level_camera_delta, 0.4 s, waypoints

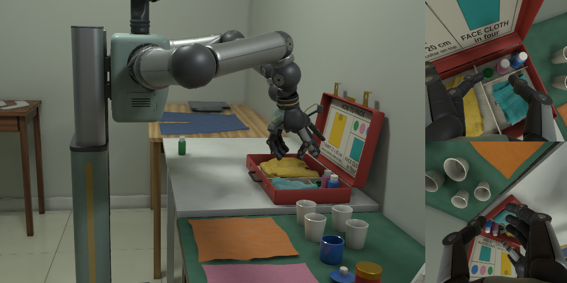R 230 337 1282, 16 96 25, -83 -1 56, 34, tips 0 -27 145, 23 25 147, 0 25 146, -23 25 147. L 357 393 1528, 54 82 -18, -31 0 -95, 44, tips 0 32 145, 23 -102 130, 0 -30 147, -23 -100 131. Base. Camera 1312, 1 24 97, 100 -3 0

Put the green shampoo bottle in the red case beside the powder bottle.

R500500500500500500501t500499500i500500501m500500500r500500500 L431482592499452509500t500500500i500500500m500500500r500497497 B500500500
